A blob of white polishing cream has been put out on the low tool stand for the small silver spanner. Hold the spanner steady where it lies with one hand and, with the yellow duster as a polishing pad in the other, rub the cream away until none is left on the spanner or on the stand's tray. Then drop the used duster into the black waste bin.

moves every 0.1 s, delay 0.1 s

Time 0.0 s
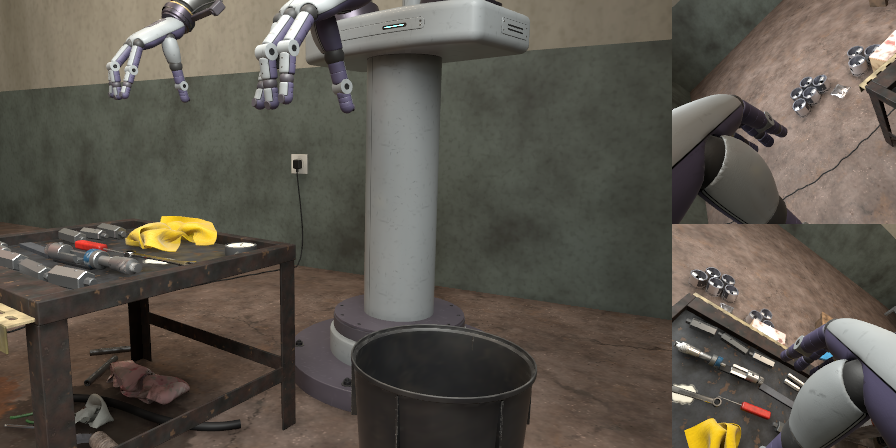C509 R413478512501600500430500429106t516488636i528615637m505616638r482616634 L493487412500600500570500572106t517512636i528385637m505384638r482384634

hold
Lt508496501i500496499m500499500
Lt540471501i501489495m500488499r500496499
Lt563438485i503473485m500473494r498484494
Lt553412463i504466476m500459482r497470485
Lt509407449i504470475m500462477r497471483
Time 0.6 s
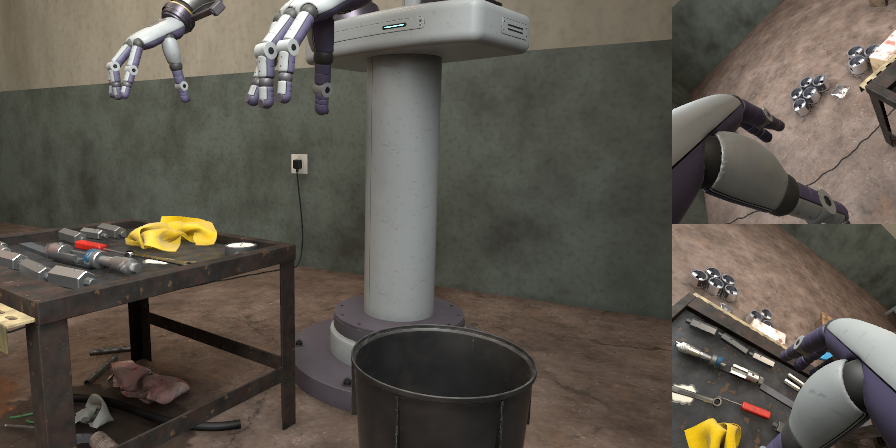C509 R413478512501600500430500429106t516488636i528615637m506616638r482616634 L493487412500600500570500572088t573469630i531364627m505364634r481373630

Lt482436462m500480486r498479485
Lm500491492r499488490
Lt486490496m500495495r499492492
Lt492496499m500495495r499494493
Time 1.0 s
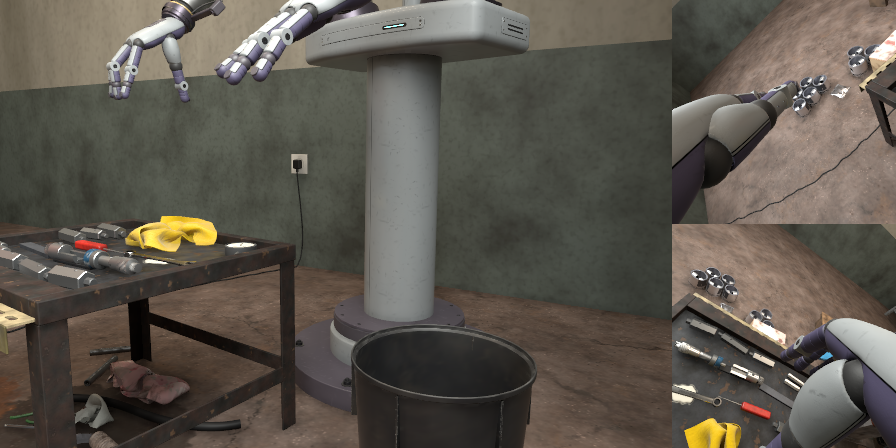C509 R413478512501600500430500429106t516488636i528615637m505616638r482616634 L493487412500600500570500572035t567390584i533342606m506334615r478345612

R500504501500499500500t500506501i499494501m500494500r501494500 L497504506500502500500i500500499
R501510502500498500500t500511501i499489501m500488500r501488500 L493509516501505499500r500498498
R501517503499496499500t500511501i499488500m500488500r501488500 L489516527501508498500t500499498
R501521503499495499500t500503500i500498500m500501500r500495500 L486520535501511497500
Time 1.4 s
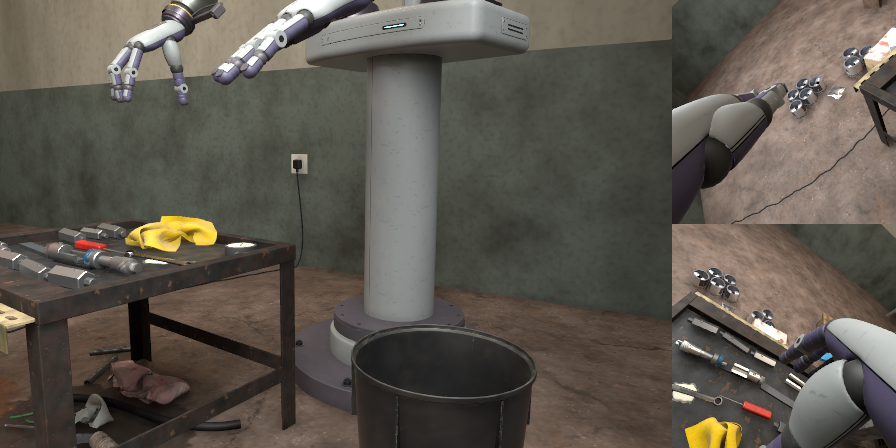C509 R414481513501600500431501427094t517497637i528606639m505607638r483607634 L491489417501600501573499568035t561387583i533341606m506330611r478340606

R501525505499494499500t500511501i500496501m500498500r500496500 L484522539501512497500t500499499
R502528505499494499500t500502500i500498500m500496500 L484523540501513497500
R502529505499494499500t500502500m500495500r500497500 L484523540501513498500
R501530505499493499500t500499499i500499499m500496500 L484524541502513497500t501500500
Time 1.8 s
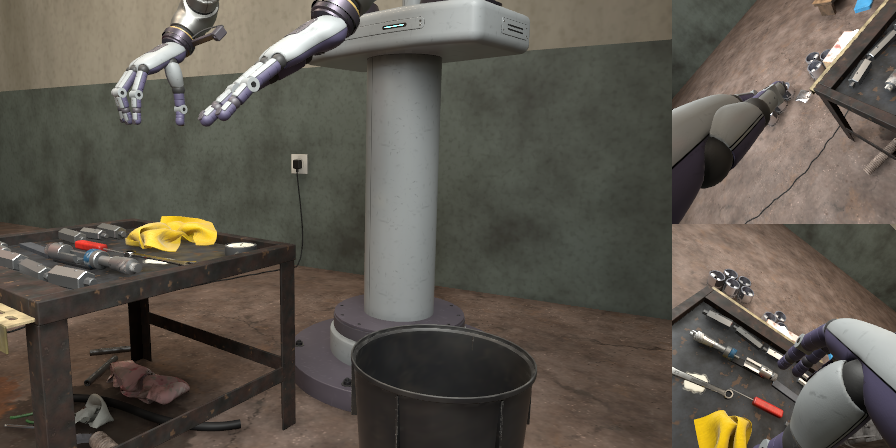C509 R414492515503600499438501421082t517503638i527601639m505603638r484601634 L484499434506600501584495553034t561386582i533341606m505330611r478340606

R501530505499493499500t500503500m500499500 L483524541502513497500
R502530506499493499500t501518500i499491501m500494500 L483524540502513497500t501501500
R502529505498494499500t499500500i500499500m500499500 L483523540501513498500t499500500
R502529504499494499500t500495500 L483523540501512498500t498499500
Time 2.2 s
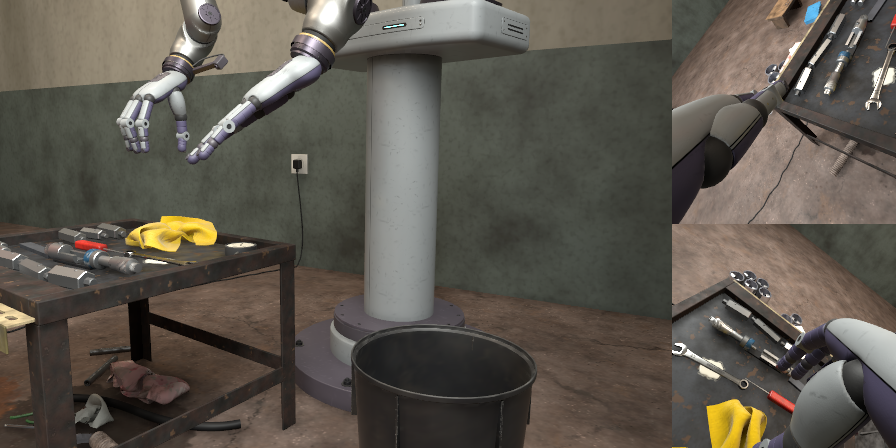C509 R415505517505600498447501415068t517512638i527596639m506598638r484601634 L477510452511599502593489535035t564387582i533341606m506330611r478340606

R501527503499495500500 L484523540502512497500
R501525504499496500500 L484524540502513497500
R501521503499497500500t500498499 L484525537501512498500t499500500
R500519501499498500500 L486526532501510498500
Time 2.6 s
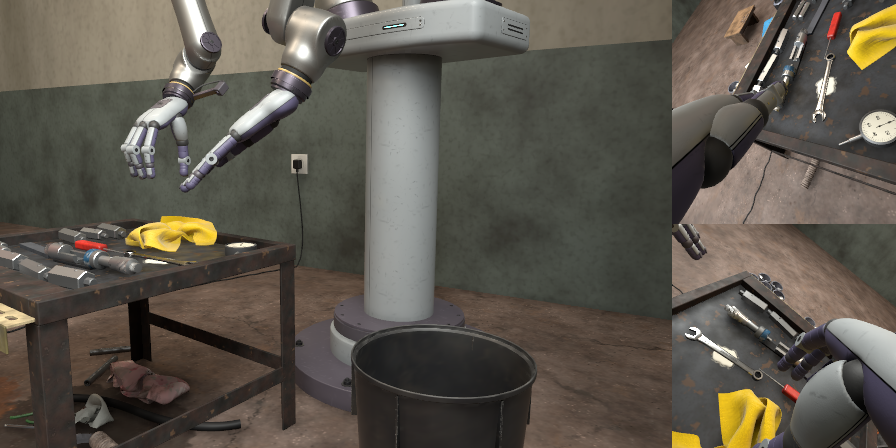C509 R416517519506600497453500412079t517504637i527599638m506600638r484601634 L470520469515599502597485517034t561386582i533341606m505330611r478340606

R500517501 L490527526501508499500
R500515501500499500500 L493526517501505500500
R500512500 L496522509501503500500
R500510500 L498519503500501500500
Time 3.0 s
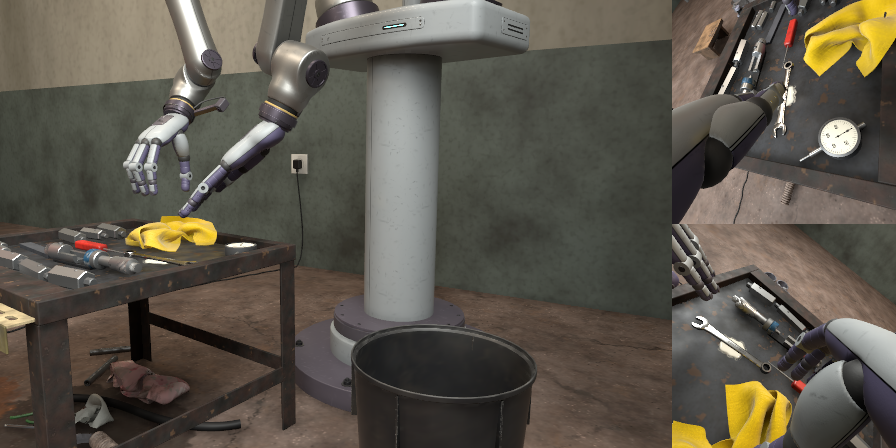C509 R416524519506600497455500411080t517503637i527599638m506600638r484601634 L466531479517598501598483507034t561386582i533341606m505330611r478340606

R500506500 L500512500
R500503500
hold
L500500500
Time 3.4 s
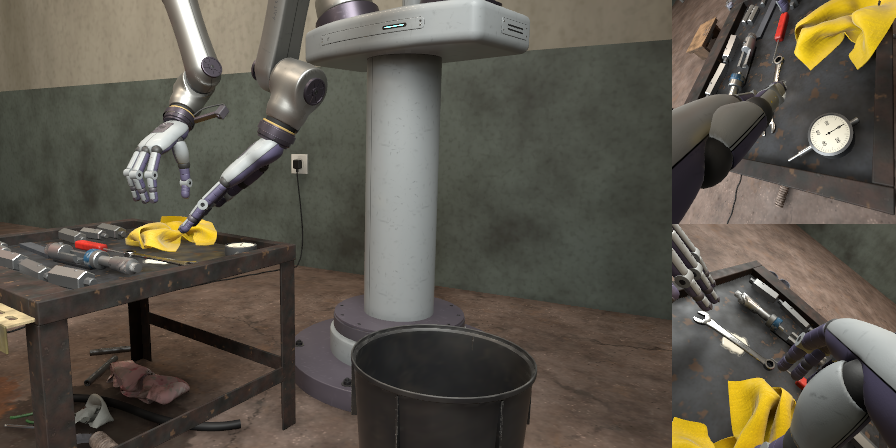C509 R416526519506600497455500411080t517503637i527599638m505600638r484601634 L466536479517598501598483506034t561386582i533341606m505330611r478340606

hold
R500506500 L500504499
R499516501 L499510499
R499525501 L499515499
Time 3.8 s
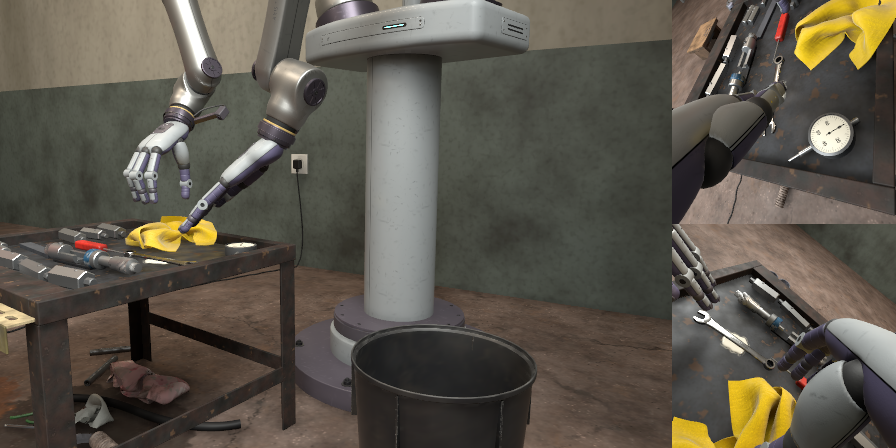C509 R416528519506600497455500411080t517503637i527599638m505600638r484601634 L465537479517598501598483506034t561386582i533341606m506330611r478340606

R499530501 L500517498
R499529501 L500517498
R499526501 L499515499
R499521500 L500512500
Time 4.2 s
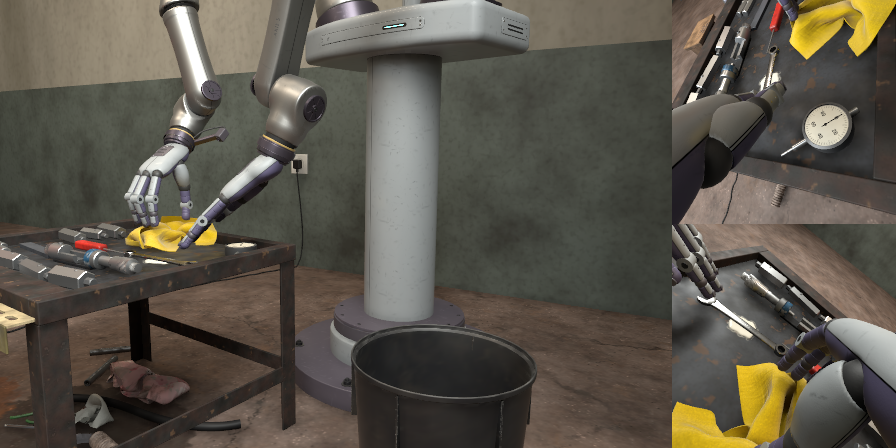C509 R415541520506600497455500411080t517503637i527599638m506600638r484601634 L465544478518598501598482506034t561386582i533341606m506330611r478340606

R499516500 L500509499
R500510500 L500506500
hold
L500501500
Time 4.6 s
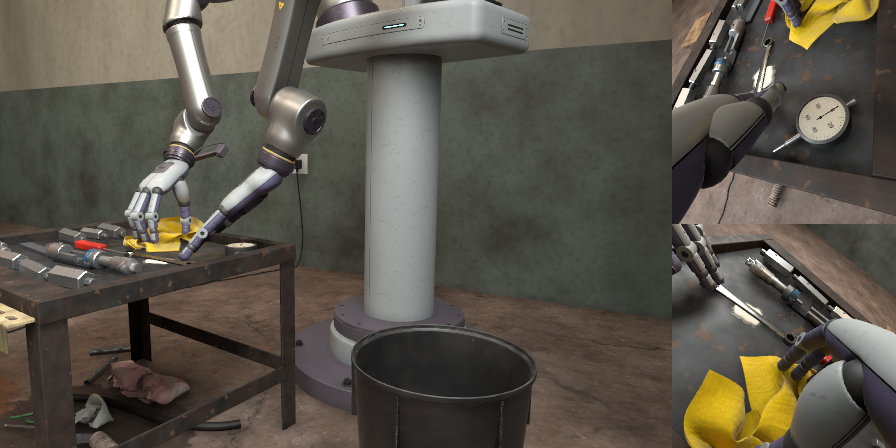C509 R415547520506600497455500411081t517503636i527600638m505600638r484601634 L465547478517598501598483506034t561386582i533341606m505330611r478340606

Rt500501501
Rr500499500
R500501500
R500503501t500499500 L501503500
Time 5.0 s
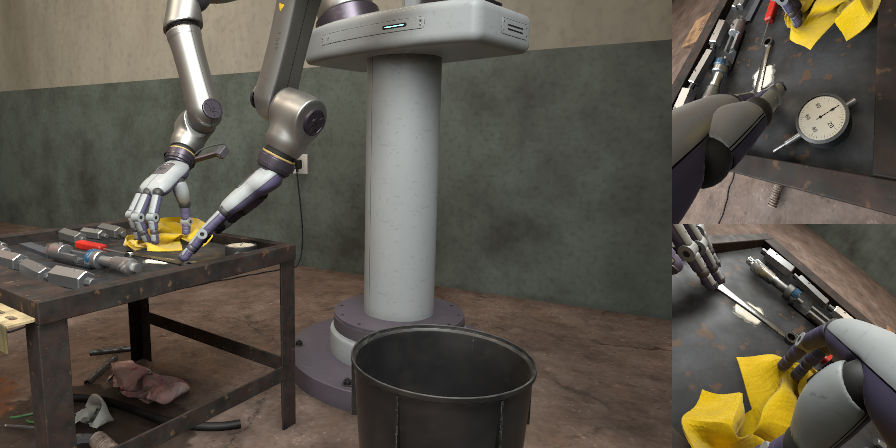C509 R415546520506600497455500411080t517503637i527600638m506600638r484600634 L465548478517598501598483506034t561386582i533341606m505330611r478340606

R501505501t500506500i500496500m500498500r501494500 L502505500
R501505501t501520499i499488500m500494499 L503505500
Rt502533497i499481500m500489499 L503504501
Rt502535493i498478497m500485498r501494500 L503503501m500502502
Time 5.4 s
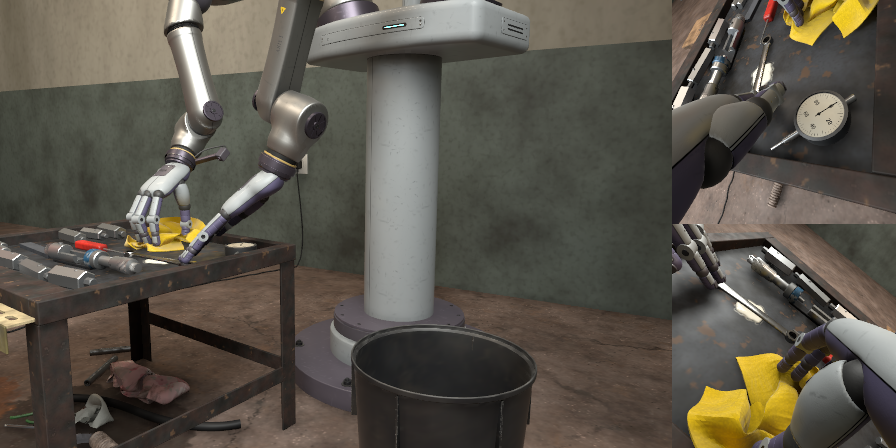C509 R415548520505600497455499411061t517516637i526591638m506596637r484595634 L466549478517599501598483506035t561386582i533341606m505328608r478340606

R501503501t502530491i498478496m500481498r501490500 Lm500503503
Rt501521492i498481495m500481497r501486500 L502502501
R501502501t501513495i499486496m500485498r501485500 L502503501
R501503501t501510497i499488497m500489499r501487500 Lm500503504
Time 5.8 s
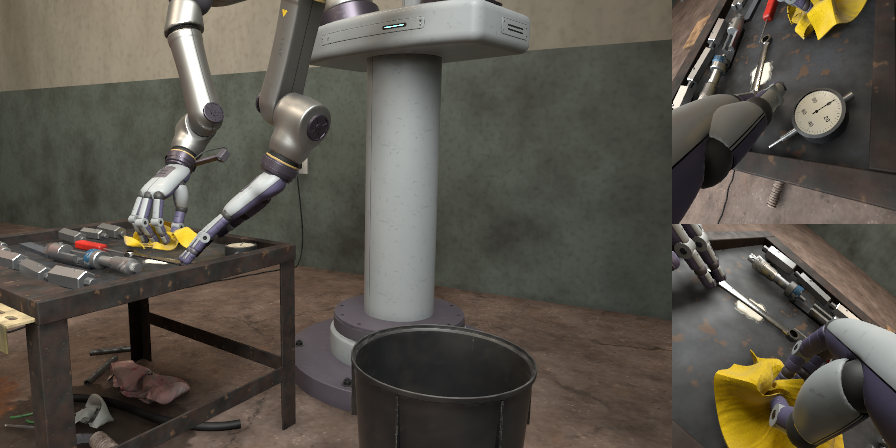C509 R415548520505600497455499411005t518549629i524568635m506574635r485582634 L466550478516599501598484506035t561386582i533341606m505327607r478340606

Rt501510497i499487497m500492500r501490500 L502502500m500503504
R501503502t501512495i499486496m500493499r501492500 L503502500
Rt502514494i499484495m500493499r501493500 Lm500504506
Rt502516493i499483494m500493498r501494500 L502503501m500507509
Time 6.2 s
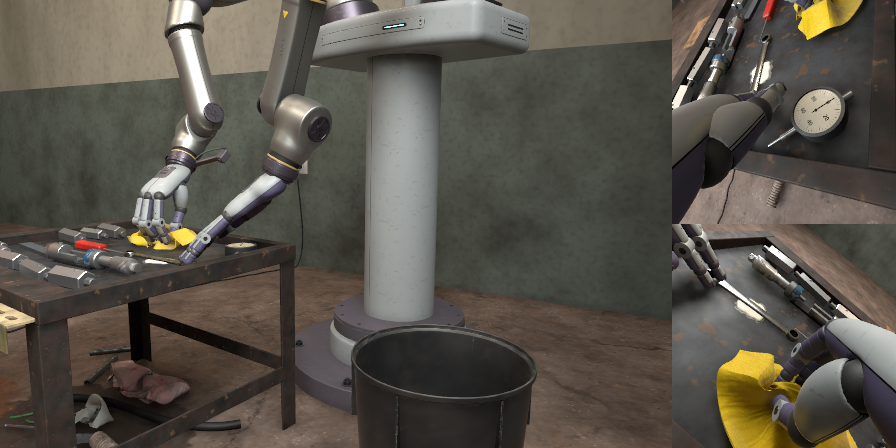C509 R415548520505600497455499411001t518549631i524567636m506566635r486570634 L467550478516599501599484506035t561386582i533341606m506326606r478340606

Rm500493498r500495500 L502503501
Rt502517493i498482494m500493498r500495500 Lm500506508
Rt502518492i498481493m500492497 Lm500508509
Rm500492497r500496499 Lm500509510
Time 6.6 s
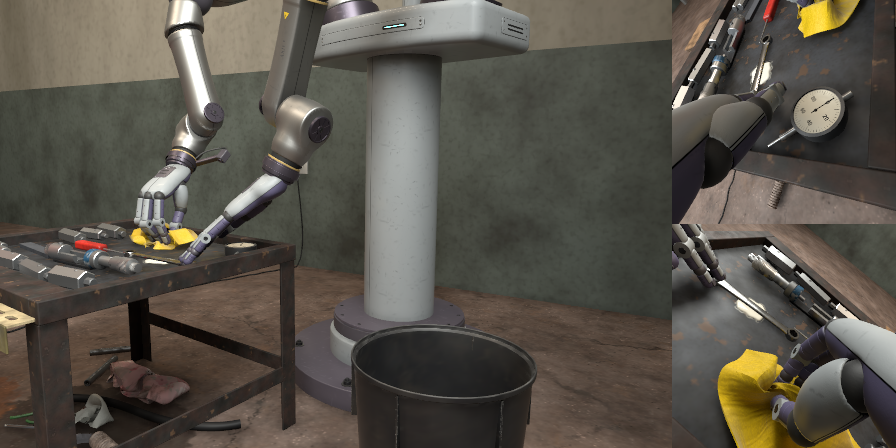C509 R415548521505600496455499411000t518549631i524567637m505565636r487566634 L466550478515599500599485506035t561386582i533341606m505327607r478340606

Rt502519491i498480492m500491497r500496499 Lm500510511
hold
Rt502520491 L504503501
R502503501i498479492r500497500
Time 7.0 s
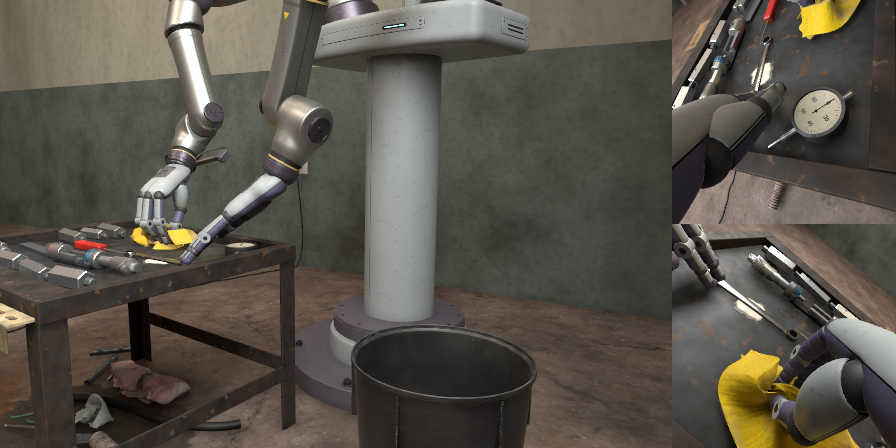C509 R415548520505600496455499411000t518549632i524567637m506564636r487564634 L466550478514599500599486506034t561386582i533341606m505328608r478340606

hold
Rt502521490m500491496r500496499 Lm500509511
R501503501i498478491m500490496
Lm500511512
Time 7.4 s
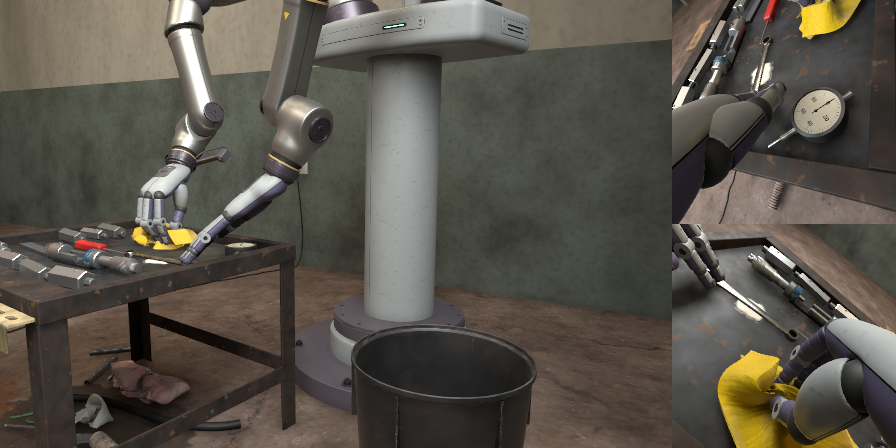C509 R415548521505600497455499411000t518549632i524567638m506564637r487563635 L466550478514599500599486506035t561386582i533341606m506328608r478340606

hold
Rt502522490 L504504501m500511512
R502503501 Lm500511512
R502497499r500497499 L505504501
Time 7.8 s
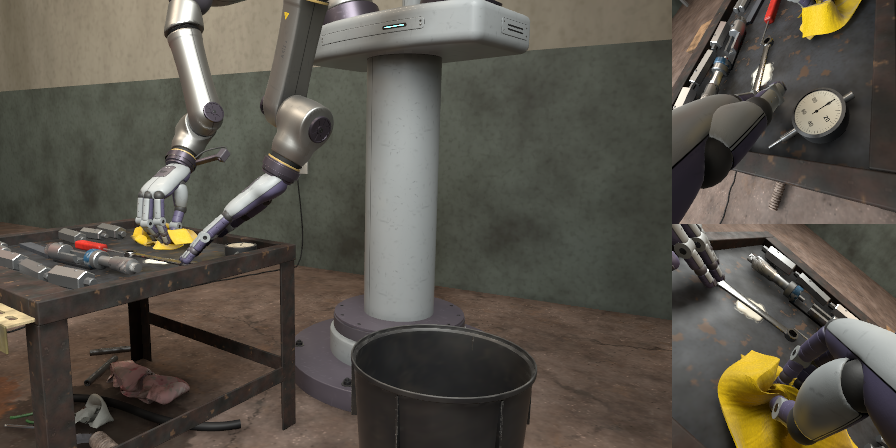C509 R415548521505600497455499411000t518549633i524567638m505563637r487562634 L466550478514599500599486506034t561386582i533341606m505329609r478340606

R502485496t502522489i498477491m500490496 Lm500511512
R500471491t502523489m500489495r500497499 Lm500512513
R500459487r500497500
R501458480500501499500i498477490
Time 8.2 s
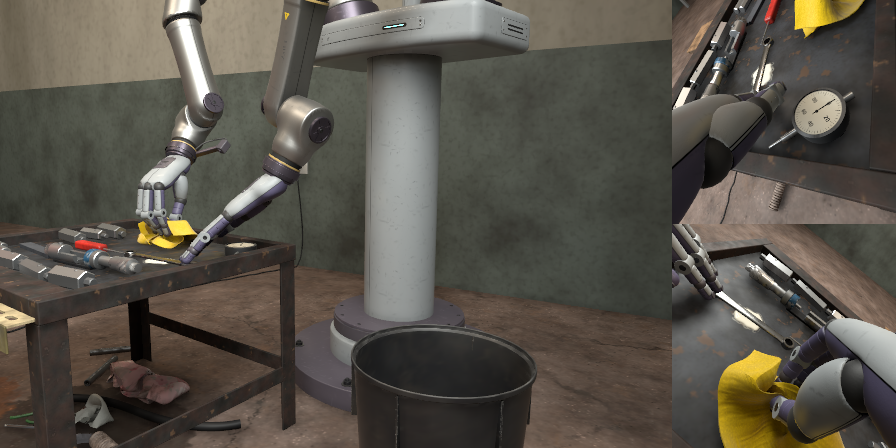C509 R416539518505600497455500411000t518549633i524566638m506563637r487560634 L466550478513599500599487506034t561386582i533341606m505329610r478340606

R503467469498502499500m500489495
R505478459497503500500
R506491454496504500500 L505504501m500512513
R506500450495504500500t502524488i498476490r500498499
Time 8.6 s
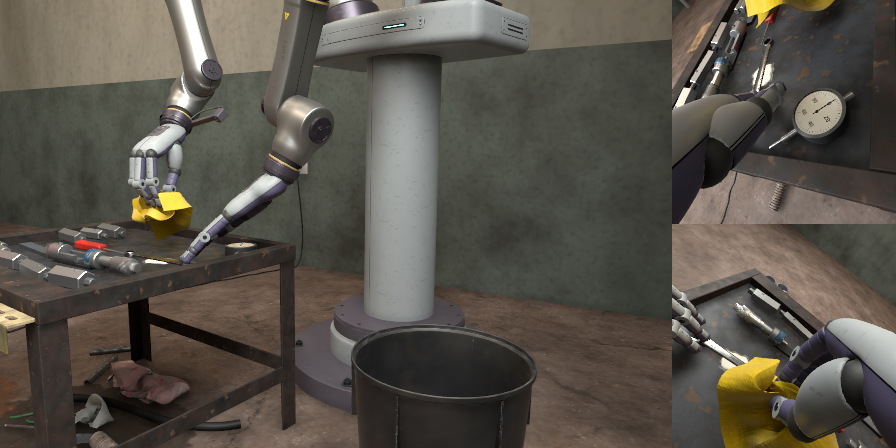C509 R417527503506600493452497412000t518549633i524566638m505562637r487559634 L466550478513599500599487506034t561386582i533341606m505329610r478340606

R506506450495504500500
R504513456495503500500 L505504501
R502525466496502500500 Lm500511512
R500534479498502500500 Lm500511511
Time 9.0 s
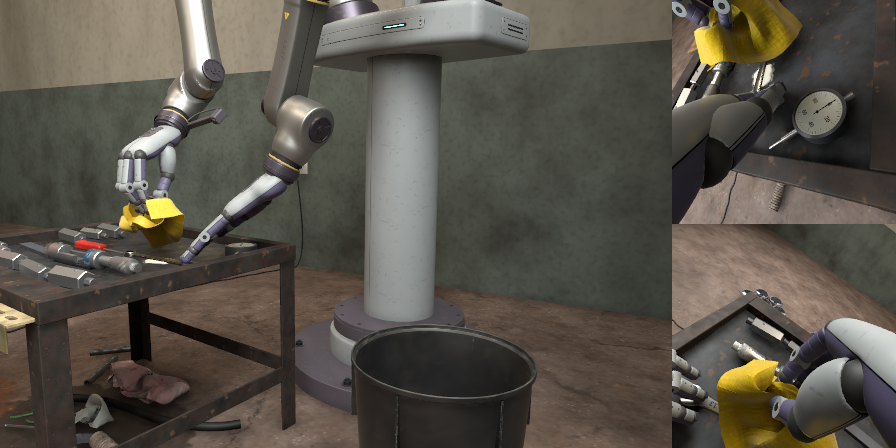C509 R419531483506599486447491416000t518549633i524566638m505562637r488559634 L466550478513599500599487506034t561386582i533341606m505330611r478340606

R498534490 Lm500510511
R498530497 L505504501m500511511
R499524500 Lm500512512
R500515501 Lm500512512
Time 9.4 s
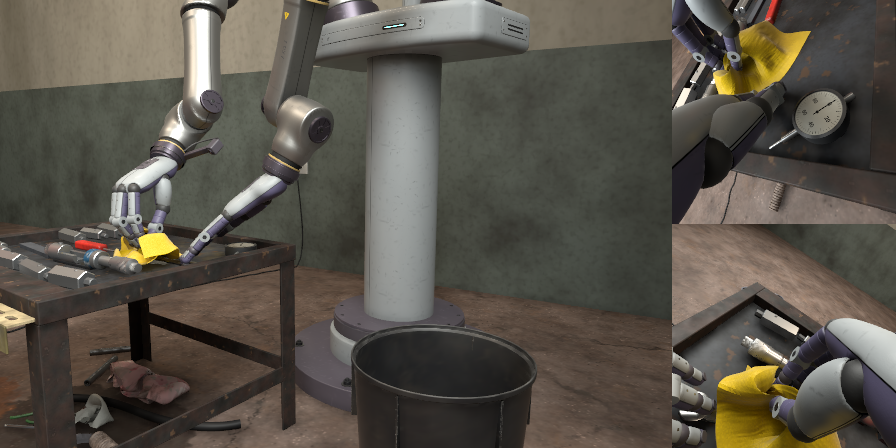C509 R419544479506599486446491416000t518549633i524566638m505562637r488559634 L466550478513599500599487506034t561386582i533341606m506330611r478340606

R500507501
hold
R500501500 L505503501
hold
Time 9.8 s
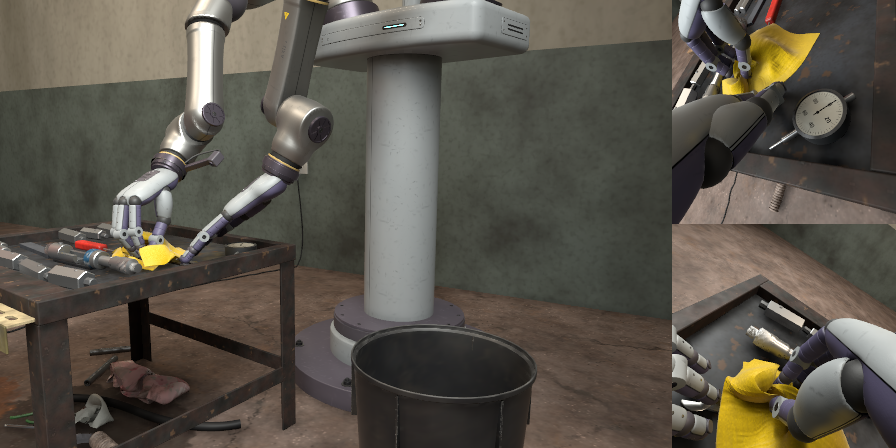C509 R419547479505599485446490416000t518549633i524566638m505562637r488559634 L466550478513599500599487506033t561386582i533341606m506330611r478340606

L505504501
hold
R506502498
R517503493 Lm500510511
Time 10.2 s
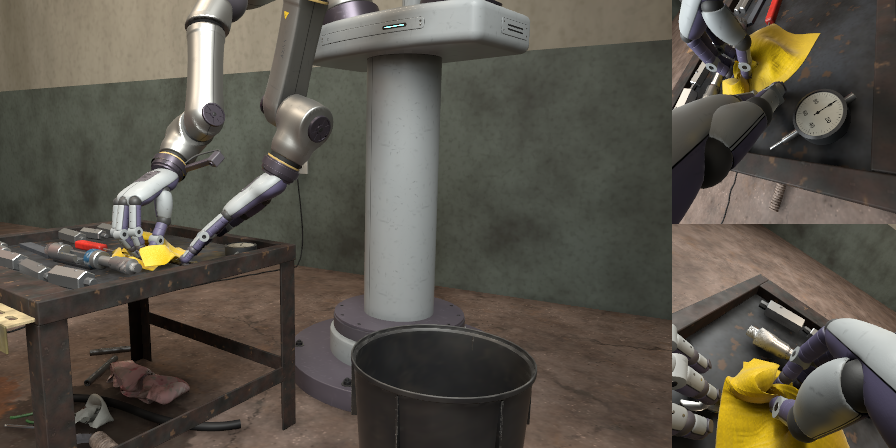C509 R419547479505599485446490416000t518549633i524566638m505562637r488559634 L466550478513599500599487506033t561386582i533341606m505331611r478340606

R517503494
R505503500
R489503507 Lm500510510
R476503514
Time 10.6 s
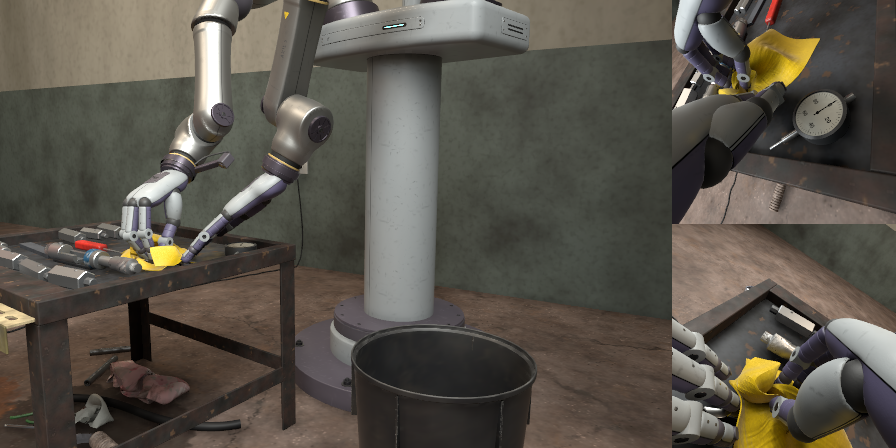C509 R423548477505599485446490416000t518549633i524566638m506562637r488559634 L466550478513599500599487506033t561386582i533341606m506330612r478340606

R474503515
R482503512
R496503505
R513503496
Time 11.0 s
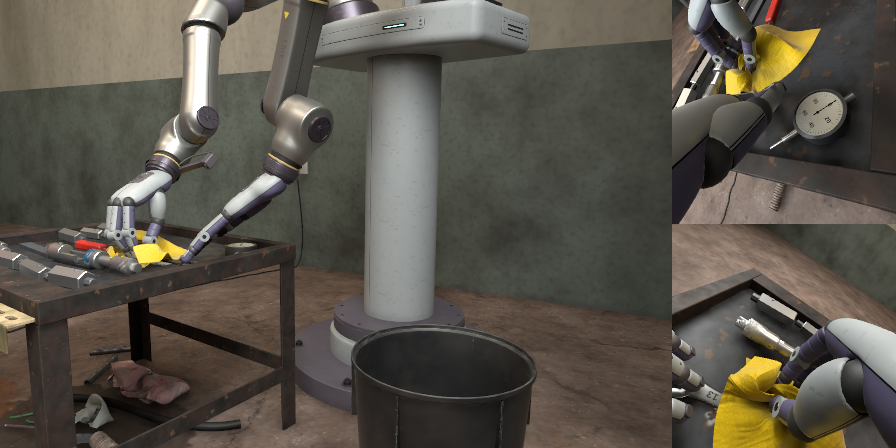C509 R414548482505599485446490416000t518549633i524566638m505562637r488558633 L466550478513599500599487506033t561386582i533341606m505330611r478340606

R525503490 Lm500509510
R529503487
R521503492
R507504500
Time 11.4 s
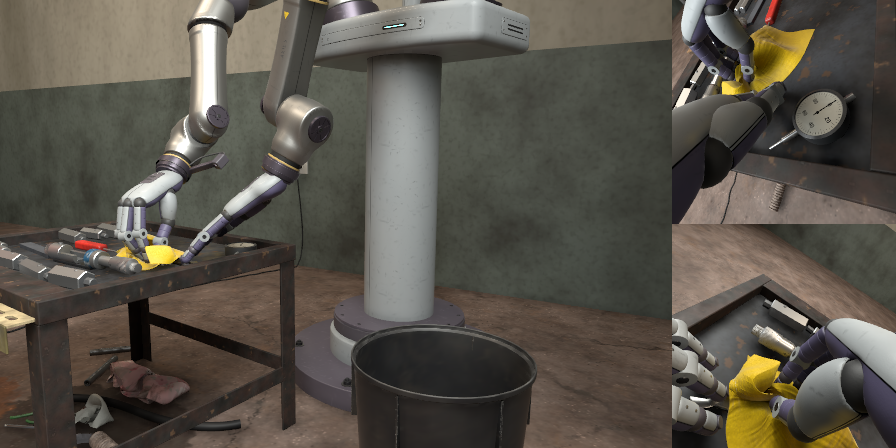C509 R423548478505599485446490416000t518549633i524566638m506562637r488559634 L466550478514599500599486506033t561386582i533341606m505330611r478340606

R492504509
R479504517
R477504519r500495498
R483504515
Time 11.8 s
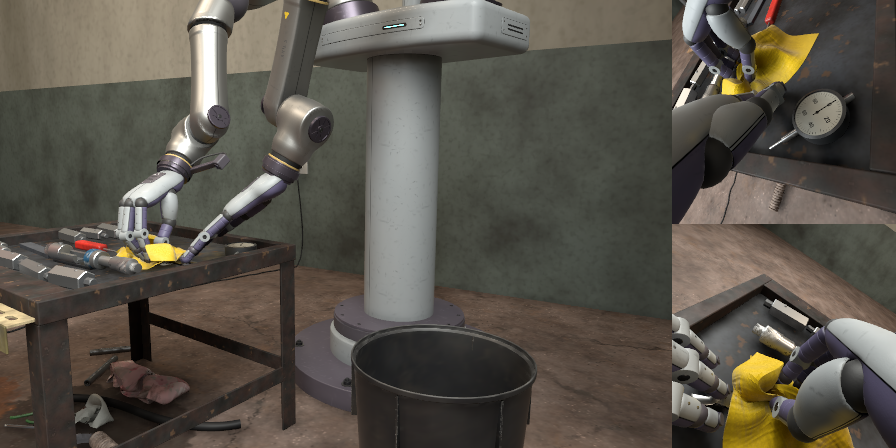C509 R418548482504599485446490416000t518549633i524566639m505562637r488558634 L466550478513599500599487506033t561386582i533341606m506330611r478340606

R498503506500500499500 Lm500509509
R514503496
R524504489
R528503486
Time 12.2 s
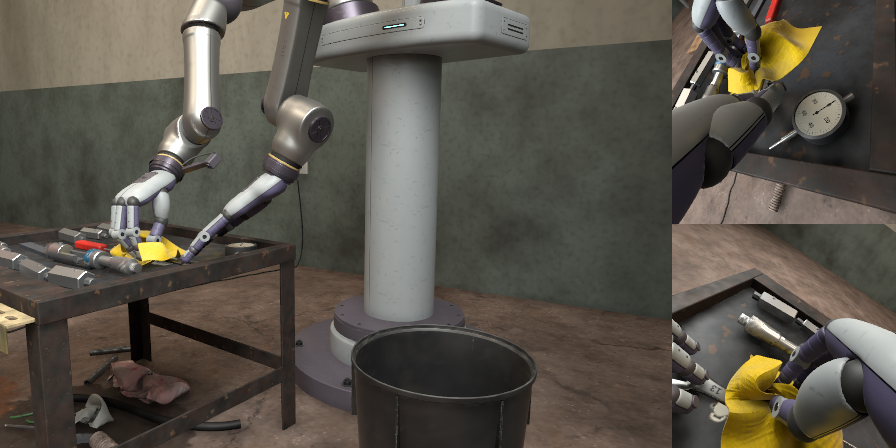C509 R419548482505599485446490416000t518549633i524566639m505562637r488556633 L466550478513599500599487506033t561386582i533341606m506331611r478340606

R521503491 Lm500509509
R507504500
R492504510 Lm500509510
R481504519 Lm500508509
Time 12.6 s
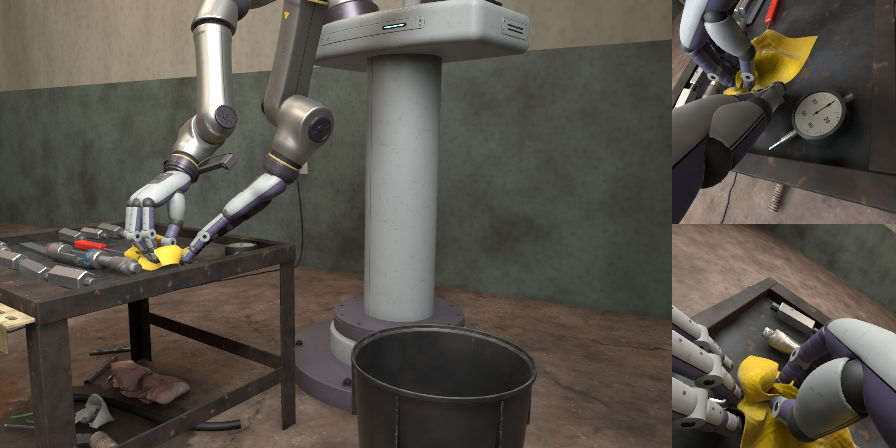C509 R424548479505599485446489416000t518549633i524566639m505562637r488556633 L466550478513599500599487506033t561386582i533341606m505331612r478340606

R478504521
R483504516
R498504505
R513504494 Lm500508508
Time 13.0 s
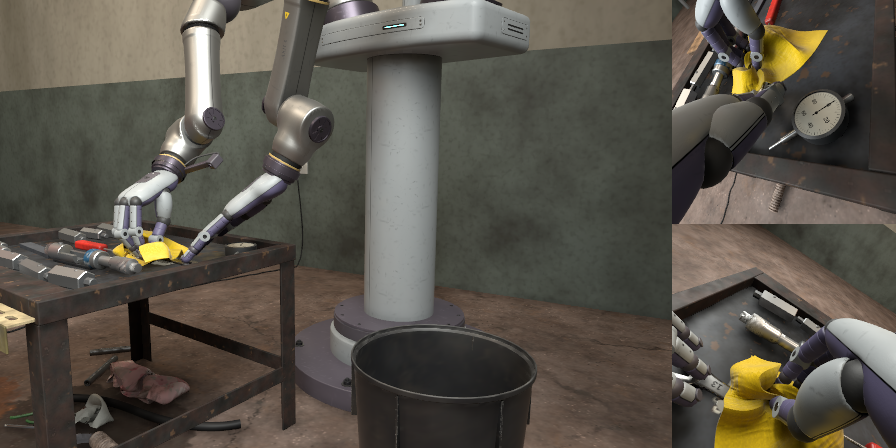C509 R416548485505599485446490416000t518549633i524566639m506562637r488556633 L466550478513599500599487506033t561386582i533341606m506331612r478340606

R523504486
R527504484 Lm500507508
R520504489 Lm500508508
R508504499 Lm500507508
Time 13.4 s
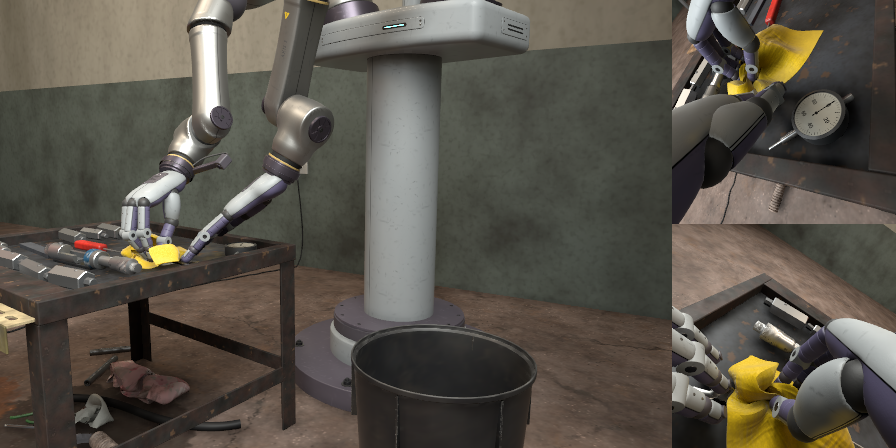C509 R424548479505599485446489416000t518549633i524566639m506562637r488556633 L466550478513599500599487506033t561386582i533341606m505331612r478340606

R493504509
R480504518
R477504519
R483504514 Lm500507507
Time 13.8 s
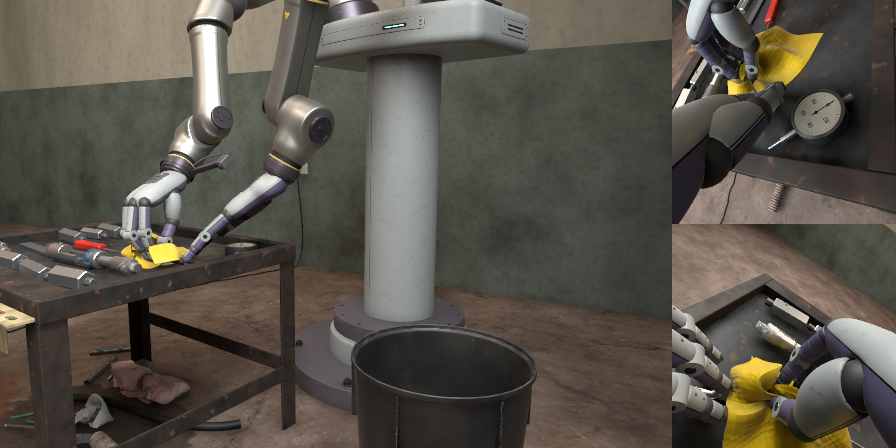C509 R419548483505599485446490416000t518549633i524566639m506562637r488556633 L466550478513599500599487506033t561386582i533341606m506330611r478340606

R497504505
R512504494
R518504490 L505504500
R512504495 Lm500507508
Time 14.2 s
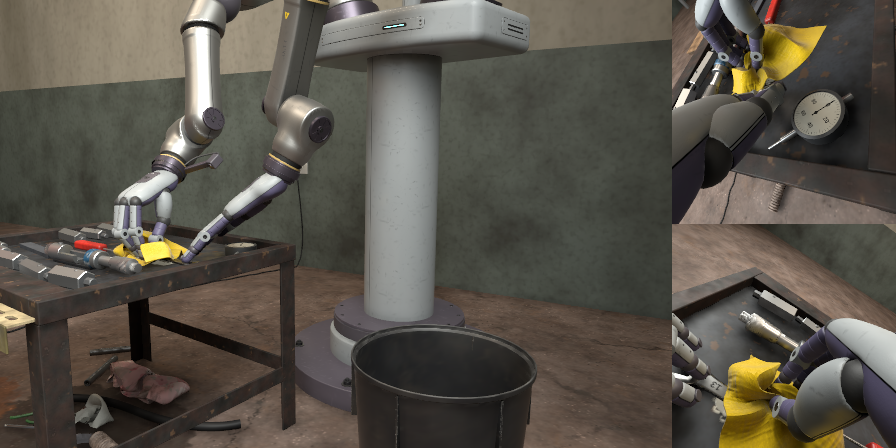C509 R419548483505599485446490416000t518549633i524566639m506562637r488556632 L466550478513599500599487506033t561386582i533341606m506331611r478340606

hold
hold
Lm500507508
hold
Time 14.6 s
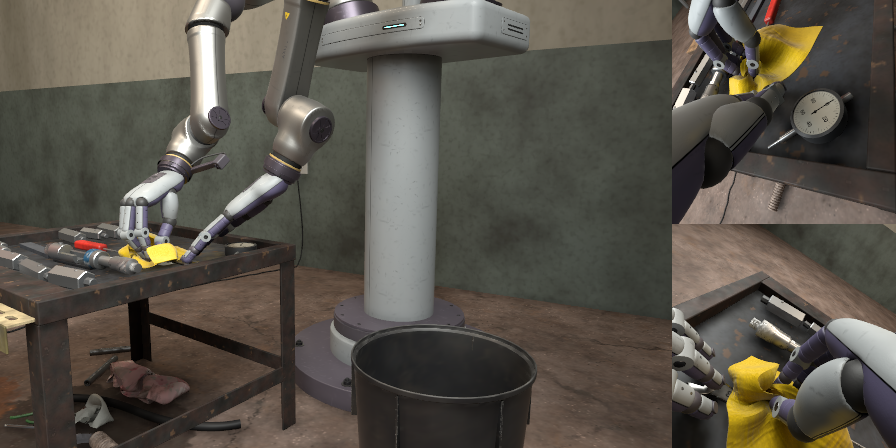C509 R420548482505599485446489416000t518549633i524566639m506562637r488556633 L466550478513599500599487506034t561386582i533341606m506330611r478340606

R505504499500500500500
R514505492497500503500 L504504499
R521505486493500507500 Lm500508509
R515506492492500509500
